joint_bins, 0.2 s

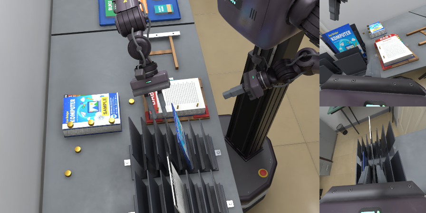R joints 76 41 -91 109 -42 -3 -85, 459 36 270, 13 66 -74, 85 -46 -26, 22. L joints -55 44 -51 130 37 2 150, 184 55 173, 75 -43 -51, -63 -69 -35, 0. Torso joints 877. Base. Camera 852 582 1252, -34 -47 -82, -81 58 0

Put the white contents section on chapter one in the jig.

130 95 130 97 125 128 132 50 128 128 128 128 128 128 128 0 128 128 128 128
